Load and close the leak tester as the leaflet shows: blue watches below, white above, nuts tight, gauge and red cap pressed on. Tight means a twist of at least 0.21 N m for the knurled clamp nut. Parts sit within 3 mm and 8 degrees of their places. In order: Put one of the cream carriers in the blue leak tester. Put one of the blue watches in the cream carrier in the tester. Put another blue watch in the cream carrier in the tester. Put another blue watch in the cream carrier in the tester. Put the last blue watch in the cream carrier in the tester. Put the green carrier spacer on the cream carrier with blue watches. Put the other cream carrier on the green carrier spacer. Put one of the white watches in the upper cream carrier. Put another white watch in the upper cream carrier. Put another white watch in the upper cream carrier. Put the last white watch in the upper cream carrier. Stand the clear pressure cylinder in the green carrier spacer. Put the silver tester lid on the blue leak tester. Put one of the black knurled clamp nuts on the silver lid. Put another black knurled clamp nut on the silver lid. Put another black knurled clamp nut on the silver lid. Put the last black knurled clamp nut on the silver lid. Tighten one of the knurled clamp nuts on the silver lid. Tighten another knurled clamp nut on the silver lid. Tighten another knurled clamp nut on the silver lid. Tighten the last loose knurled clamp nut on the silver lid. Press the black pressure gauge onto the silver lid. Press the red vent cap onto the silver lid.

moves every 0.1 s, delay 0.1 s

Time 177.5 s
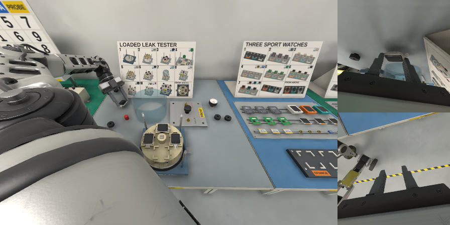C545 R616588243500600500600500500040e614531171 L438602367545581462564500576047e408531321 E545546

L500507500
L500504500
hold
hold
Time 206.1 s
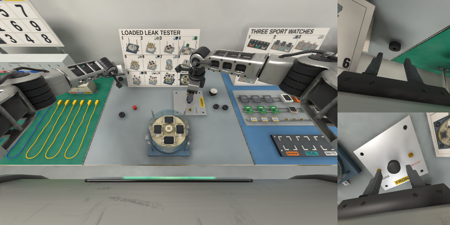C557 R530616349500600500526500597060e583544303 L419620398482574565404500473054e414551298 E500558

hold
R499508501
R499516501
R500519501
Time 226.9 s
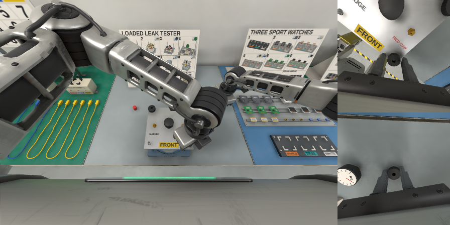C557 R567630341500600500526500404029e606549287 L519597280500600500586500550039e455525310 E500558

R492467495500497500500 L491478505500496500500
R483454489500493500500 L480477509500490500500
R469446479500486500500 L465485516500483500500
R458444470499481500500e501480506 L452495522500477500500
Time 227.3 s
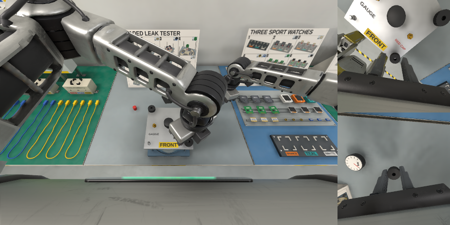C557 R564616339500600500531500405029e609544286 L514589283500600500582500557039e449521310 E500558

R452445466499479500500e494479512 L445500526500473501500e436494491
R449448464499477500500 L443500527500471501500
R448459462499477500500 L442500527500471500500
R448473462499477500500 L442500527500471500500
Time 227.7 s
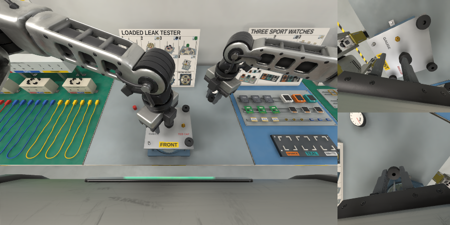C557 R544592325500600501559501419029e607534290 L492587293500600500554500584039e422518306 E500558

R447486463499477500500 L442500527500471501500
R448495463499476500500 L442501527500471501500
R448500463499476500500 L442501528500471501500e457499462
R448500463500477501500e449500522 L442500527500471501500
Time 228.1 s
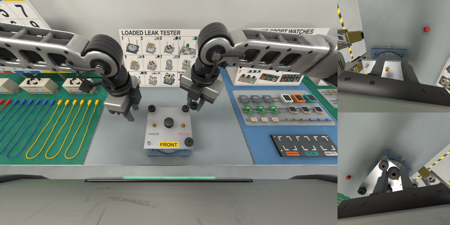C557 R521584308501600500583499445029e593533301 L466587305500600500513500599039e396519291 E500558

R449500463500478501500 L443500527500472501500
R449500464500478500500 L444500526500472500500
R451500466500478500500 L450500524500475500500
R456500469500480501500 L459500520501480501500
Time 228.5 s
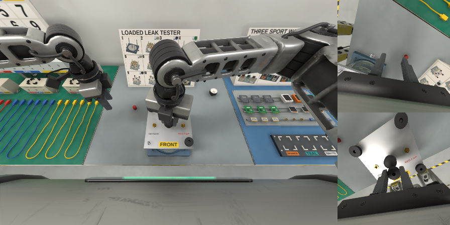C557 R499584292501600501597499476029e568533309 L441587317500600499469501595039e383519275 E500558

R469500477499486501500 L475501512501488501500
R481500486499491501500 L488501506500494501500
R491500493
R497500498500499500500
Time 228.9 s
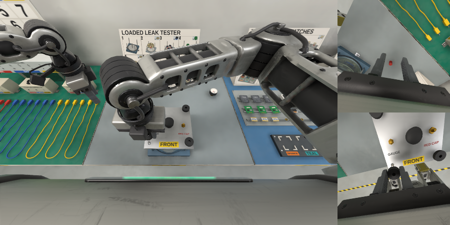C557 R484584282500600500600500499029e551533310 L428587323500600499450501587039e380521271 E500558

hold
hold
hold
R501509500 L500500500
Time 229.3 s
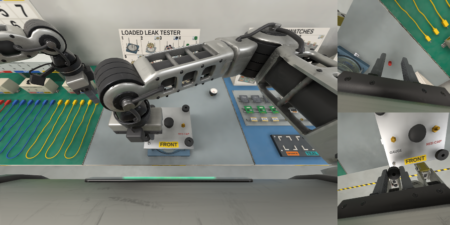C557 R484584281500600500600500500029e549533310 L428587323500600499450500586039e380521271 E500558

R501519499
R501520499
R500516500
R500512500
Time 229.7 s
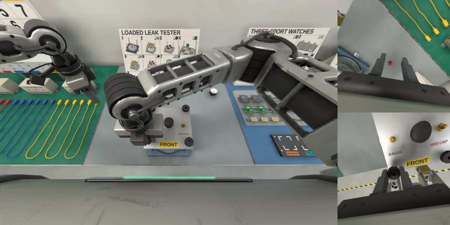C557 R484591281500600500600500500029e550536309 L428587323500600499450500587039e380521271 E500558

R500508500
R500507501
R500507500
R500506500
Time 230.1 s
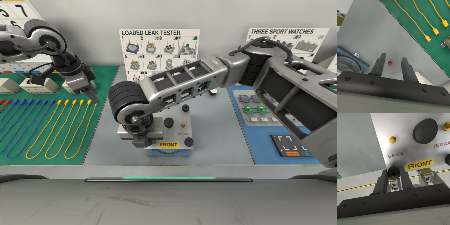C557 R484595281500600500600500500029e550539309 L428587323500600499450500586039e380521271 E500558

R500505500
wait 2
R501500501
hold
R501500501500500500510
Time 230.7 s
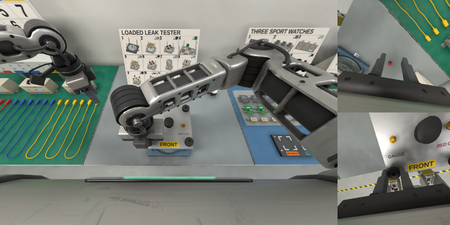C557 R484597281500600500600500500029e550540309 L428587323500600499450500586039e380521271 E500558

hold
hold
hold
R500499500 L501500500500499500500
